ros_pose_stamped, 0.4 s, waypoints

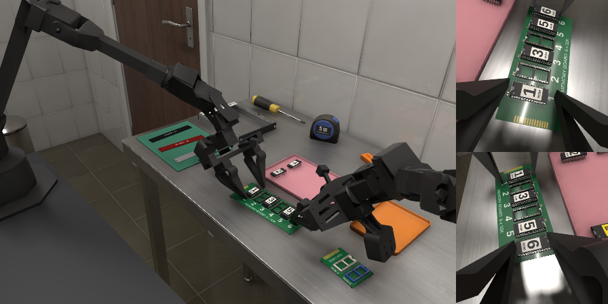R 438 -51 23, -1 67 -74, 100 1 0, 36. L 434 75 16, 0 -62 -79, -100 -1 1, 51. Camera -28 -350 473, 59 63 -51, 73 -68 0
right_pose: {position: {x: 0.4378, y: -0.0514, z: 0.0232}, orientation: {x: -0.657, y: -0.662, z: -0.253, w: 0.257}}
right_gripper: {position: 0.0357}
left_pose: {position: {x: 0.4335, y: 0.0750, z: 0.0155}, orientation: {x: 0.673, y: -0.664, z: 0.231, w: 0.231}}
left_gripper: {position: 0.0510}

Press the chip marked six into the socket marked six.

right_pose: {position: {x: 0.4376, y: -0.0518, z: 0.0209}, orientation: {x: -0.657, y: -0.662, z: -0.253, w: 0.257}}
right_gripper: {position: 0.0258}
left_pose: {position: {x: 0.4334, y: 0.0741, z: 0.0157}, orientation: {x: 0.670, y: -0.668, z: 0.228, w: 0.230}}
